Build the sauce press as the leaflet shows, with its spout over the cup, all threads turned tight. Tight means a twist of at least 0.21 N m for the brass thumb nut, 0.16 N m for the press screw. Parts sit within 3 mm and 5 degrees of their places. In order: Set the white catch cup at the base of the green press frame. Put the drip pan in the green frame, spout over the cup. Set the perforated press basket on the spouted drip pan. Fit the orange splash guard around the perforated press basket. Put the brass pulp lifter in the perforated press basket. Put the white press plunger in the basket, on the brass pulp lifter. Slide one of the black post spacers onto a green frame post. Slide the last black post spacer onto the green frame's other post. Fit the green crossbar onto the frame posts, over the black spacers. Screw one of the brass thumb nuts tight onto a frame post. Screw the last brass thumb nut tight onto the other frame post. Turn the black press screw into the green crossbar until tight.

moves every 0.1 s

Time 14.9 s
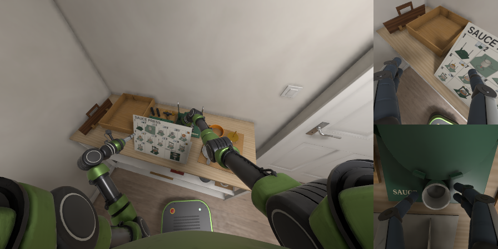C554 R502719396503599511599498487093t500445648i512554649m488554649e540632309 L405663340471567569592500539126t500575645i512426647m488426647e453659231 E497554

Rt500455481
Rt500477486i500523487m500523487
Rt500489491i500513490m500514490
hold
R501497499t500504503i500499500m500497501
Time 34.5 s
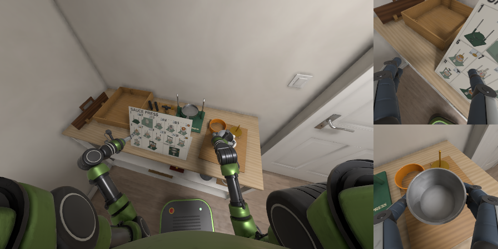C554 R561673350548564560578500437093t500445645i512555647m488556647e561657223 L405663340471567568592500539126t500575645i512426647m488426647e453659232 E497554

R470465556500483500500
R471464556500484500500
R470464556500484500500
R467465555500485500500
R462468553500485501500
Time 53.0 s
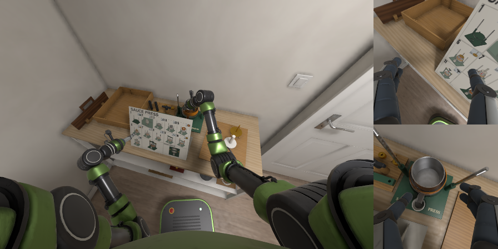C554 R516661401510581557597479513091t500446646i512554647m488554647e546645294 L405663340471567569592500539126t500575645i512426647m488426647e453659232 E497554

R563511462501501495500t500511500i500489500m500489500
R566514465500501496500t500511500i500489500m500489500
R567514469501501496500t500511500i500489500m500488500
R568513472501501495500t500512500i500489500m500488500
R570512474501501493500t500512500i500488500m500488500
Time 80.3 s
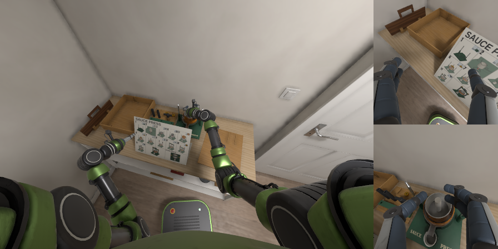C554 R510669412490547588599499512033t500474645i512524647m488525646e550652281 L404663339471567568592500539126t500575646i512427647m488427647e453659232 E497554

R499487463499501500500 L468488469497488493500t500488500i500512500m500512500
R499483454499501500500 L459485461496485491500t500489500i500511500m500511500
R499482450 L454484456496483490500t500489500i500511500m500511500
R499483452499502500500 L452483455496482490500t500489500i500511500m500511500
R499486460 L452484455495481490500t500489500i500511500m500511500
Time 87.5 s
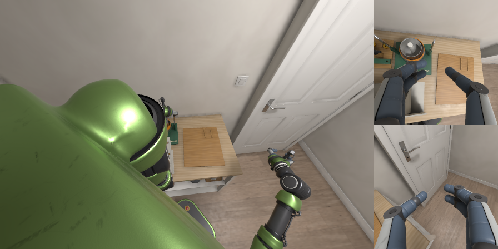C553 R631662321564549559568499427033t500474645i512524647m488525646e558659209 L476651383512584553599485501036t500527646i512474647m488474647e473660288 E550552

hold
hold
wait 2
E496500
E477502
E447506
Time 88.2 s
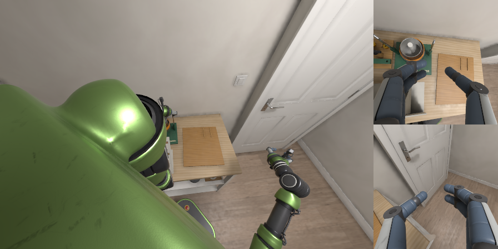C553 R627661326562549562571499430033t500474645i512524647m488525646e559659211 L470651382510584554599485505036t500527646i512474647m488474647e471660287 E547552

E413511
E386514
E373516
E377516
E396513
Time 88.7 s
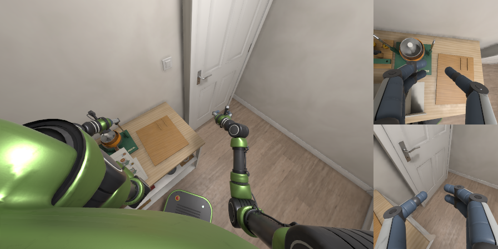C557 R551660381516549586598499483033t500474645i512524647m488525646e559657247 L390650338478584550578485560036t500527646i512474647m488474647e444658260 E513557

E429509
hold
hold
hold
hold
hold
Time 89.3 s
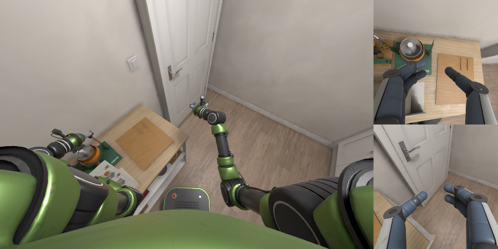C559 R522660388500549587600499501033t500474645i512524647m488525646e555657258 L372649315469584545566485574036t500527646i512474647m488474647e440658249 E502558

hold
L499500498
L492505492499497498500
L482511485498493497500
L469518476497489494500
L459524469496486492500
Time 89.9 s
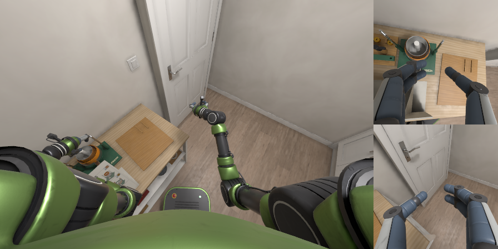C559 R522660388499549587600499501033t500474645i512524647m488525646e555657258 L365654310469586541559484579036t500527646i512474647m488474647e438658249 E502558

L453527464495484491500
L451528462495483491500
L451529461495483491500
L450528461495483491500
L451528461494483490500
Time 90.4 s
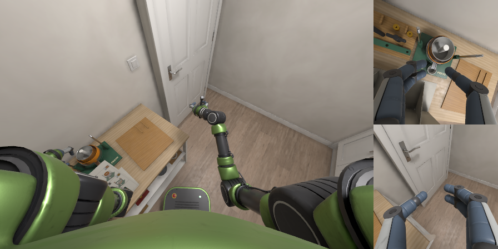C559 R522659388499549587600499501033t500474645i512524647m488525646e556657258 L345666295474592528537483591036t500527646i512474647m488474647e430656249 E502558

L451528461494483490500
L451529461494483491500
L450529461494483492500
L450529461494484492500
L451529461494484492500
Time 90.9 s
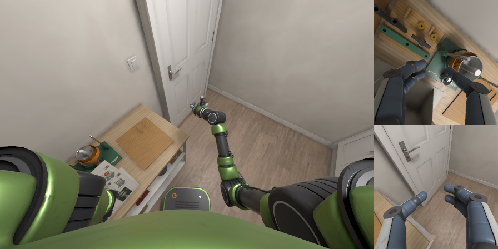C559 R522659388499549587600499501033t500474645i512524647m488525646e556657258 L324678279482597515512487598036t500527646i512474647m488474647e416652248 E502558

L451529461494484492500
L450529461494483491500
L450528461494482491500
L450528462494482491500
L453528464495482491500
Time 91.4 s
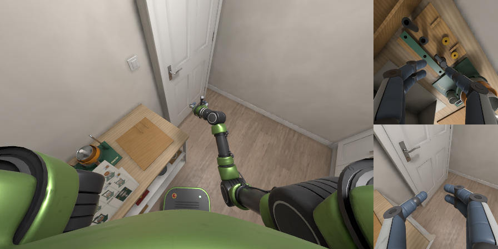C559 R523659388499549587600499501033t500474645i512524647m488525646e556657258 L304691264493600504487495599036t500527646i512474647m488474647e398644245 E502558

L458529467496484492500
L470528476497488494500
L483526485
L493518493
L499509497499499501500
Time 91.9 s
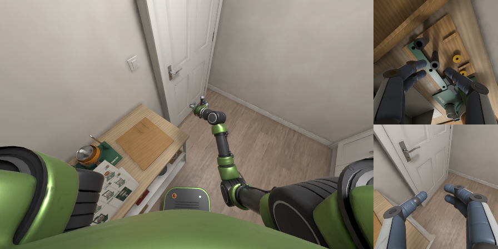C559 R523659388500549587600499501033t500474645i512524647m488525646e556657258 L294701256500600500474500596036t500527646i512474647m488474647e384632242 E502558

hold
hold
hold
hold
L500507499
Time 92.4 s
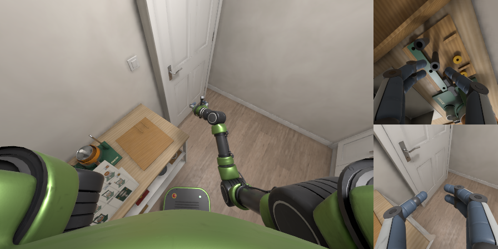C559 R523659388500549587600499501033t500474645i512524647m488525646e556657258 L294702256500600500473500596036t500527646i512474647m488474647e384633242 E502558

L500514499
L500519500
L501519500
L501513500501499500500
L501506499
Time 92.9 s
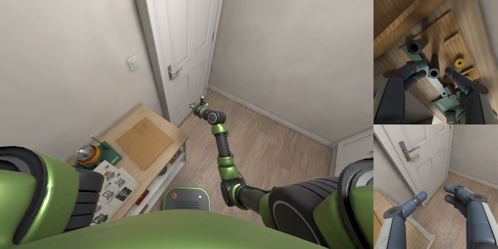C559 R523659388500549587600499501033t500474645i512524647m488525646e556657258 L293709256500600500473500596036t500527646i512474647m488474647e382631242 E502558

hold
L501499498500500500500
hold
L501499499
hold
Lt500495500i500505500m500505500
hold
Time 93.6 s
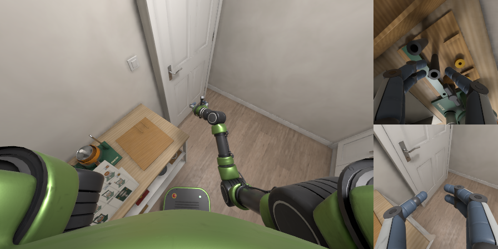C559 R523660388500549587600499501033t500474645i512524647m488525646e556657258 L293709256500600500473500596035t500526646i512475647m488475647e381630242 E502558

Lt500495500i500505500m500505500
Lt500495500i500505500m500505500
Lt500495500i500505500m500505500
Lt500495500i500505500m500505500
Lt500495500i500505500m500505500
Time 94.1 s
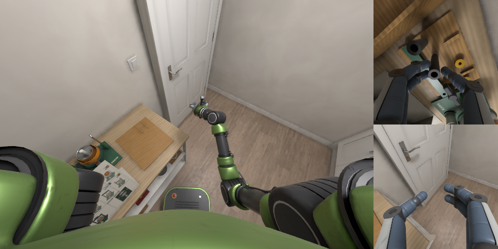C559 R523659388500549587600499501033t500474645i512524647m488525646e556657258 L293709256500600500473500596019t500518646i512483647m488482647e381630242 E502558

Lt500495500i500505500m500505500
Lt500499500i500505500m500501500
Li500502500
Lt500495498i500503499m500504498
Lt500490496i500505497m500508497
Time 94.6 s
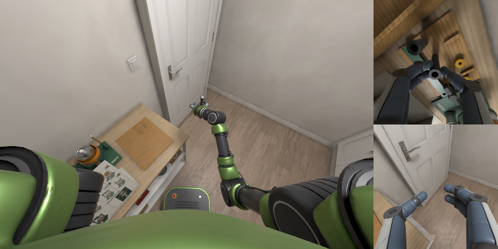C559 R523659388500549587600499501033t500474645i512524647m488525646e556657258 L293709256500600500473500596015t500517646i512486647m488484647e381630242 E502558

Li500505498
Lt500492497
L501492499
L501481499i500505498
L502468500
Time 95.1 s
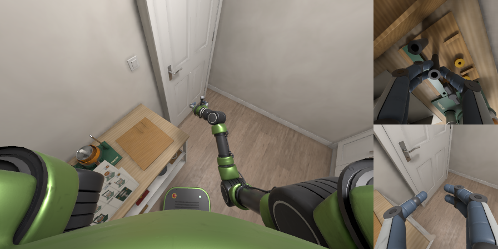C559 R523659388500549587600499501033t500474645i512524647m488525646e556657258 L293708256500600500473500596013t500515645i512486646m488484647e382631242 E502558

L502457502
L503450507t500492497
L505446513499501500500t500491497i500506498m500509497
L507449523t500490496i500507497
L508460533498502500500m500510497
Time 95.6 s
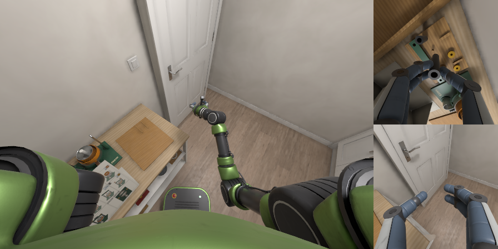C559 R523659388500549587600499501033t500474645i512524647m488525646e556657258 L294688260499600499473500596012t500515645i512487646m488484647e386634244 E502558

L508473545499502501500
L507485556499503501500
L509489563
L514486565499502501500
L520480563500502501500
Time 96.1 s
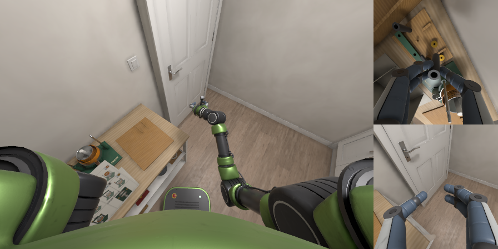C559 R523659388500549587600499501033t500474645i512524647m488525646e556657258 L298681282499600497476502597012t500514645i512487646m488485647e388635254 E502558

L525475559500502501500
L531471555500501501500
L535469552
L539468549
L541468547
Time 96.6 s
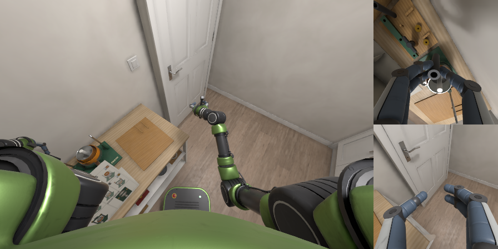C559 R523659387500549587600499501033t500474645i512524647m488525646e556657258 L309670305497600497478502597011t500514645i512487646m488485647e393638263 E502558

L544468544500499500500
L546468542
L549468539501499499500
L550468537501498499500
L552468535502498498500
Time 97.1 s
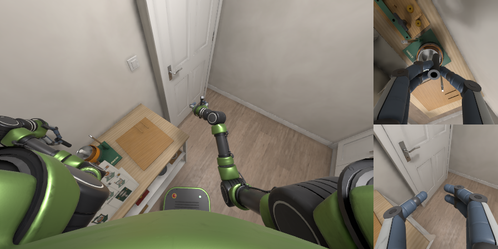C559 R523659387500549587600499501033t500474645i512524647m488525646e556657257 L328657323497600497477502597011t500514645i512487646m488485647e401641271 E502558

L553468533502498498500
L552473529502498498500
L548480524502498498500
L538492518
L525505511501499498500
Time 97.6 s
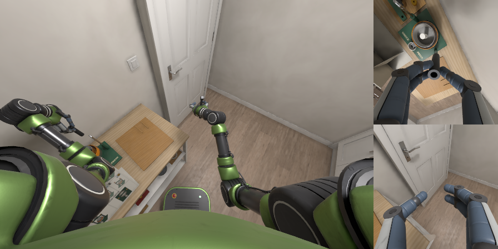C559 R522660387500549587600499501033t500474645i512524647m488525646e556657257 L347648335499600500474500596011t500514645i512487646m488485647e407643276 E502558

L514511505
hold
hold
hold
hold
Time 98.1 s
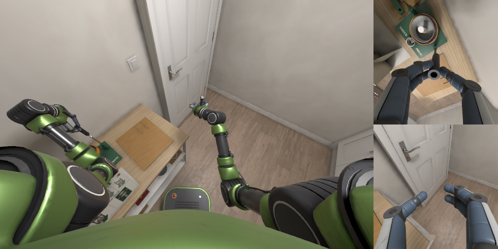C559 R522659387500549587600499501033t500474645i512524647m488525646e556657257 L351651337501600500473500596011t500514645i512487646m488485647e410644275 E502558

hold
L501500499499500499500
L501502499
L501503499498500498500
L501504499497500498500
L501506499
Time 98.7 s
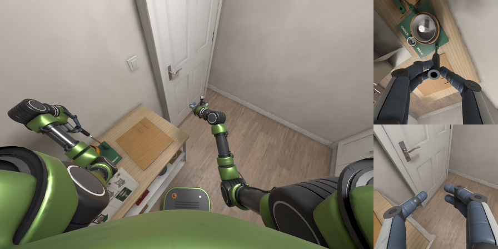C559 R522659387500549587600499501033t500474645i512524647m488525646e556657257 L350652337503600497473503596011t500514645i512487646m488485647e410644276 E502558

L501511499
L501521499
L501531499
L501540499
L501546499
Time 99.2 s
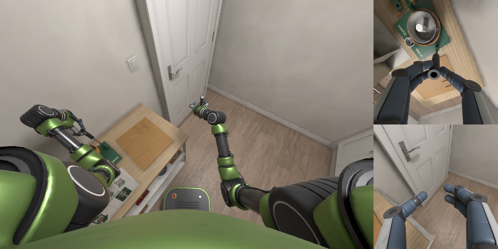C559 R522659387500549587600499501033t500474645i512524647m488525646e556657257 L350663337503600496473504596011t500514645i512487646m488485647e412646274 E502558

L501550499
L501551499
L502547498
L502540498
L502531498
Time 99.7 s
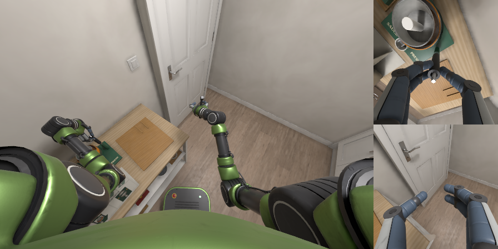C559 R522659387500549587600499501033t500474645i512524647m488525646e556657257 L351683337503600496473504596011t500514645i512487646m488485647e418650269 E502558

L501521499t500491497m500510496
L501512499
hold
hold
hold
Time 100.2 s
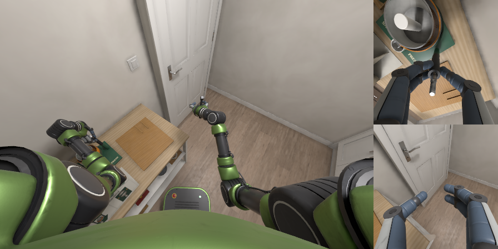C559 R522659387500549587600499501033t500474645i512524647m488525646e556657258 L350687337503600497473504596011t500514645i512487646m488486646e419650269 E502558

Lt500493498i500505499m500507498
Lt500498499i500502499m500502499
Lt500501500i500499500m500499500
L501500499t500502500i500498500m500498500
Lt500503500i500497500m500497500
Lt500504500i500496500m500496500
Lt500510500i500489500m500490500
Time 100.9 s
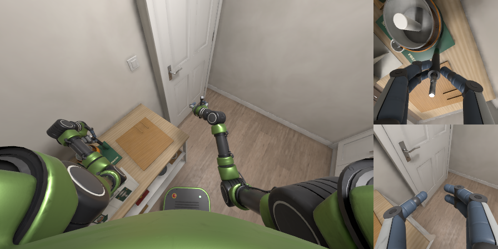C559 R522659387500549587600499501033t500474645i512524647m488525646e556657257 L350687337503600497473504596018t500518645i512484646m488482647e419650268 E502558

Lm500492500
hold
hold
hold
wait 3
L501497499
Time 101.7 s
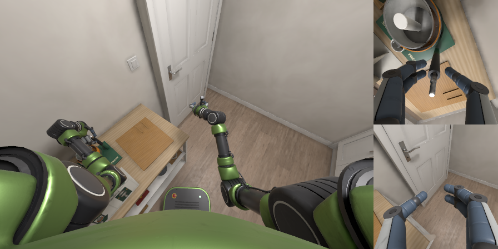C559 R522659387500549587600499501033t500474645i512524647m488525646e556657257 L350687337503600497473504596036t500527645i512474646m488474647e419650268 E502558

L501487499
L501476499
L501465499
L501459499
L499459497
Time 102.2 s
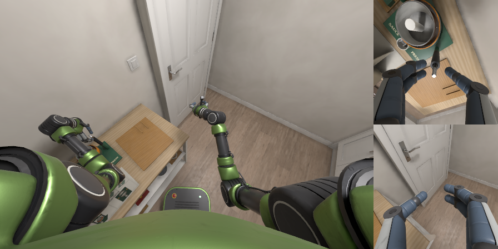C559 R522659387500549587600499501033t500474645i512524647m488525646e556657257 L350676337503600497473504596036t500527645i512474646m488474647e417649270 E502558

L496463493
L487471481500498500500
L476478467500496500500
L466486454500494500500
L460491446500493501500
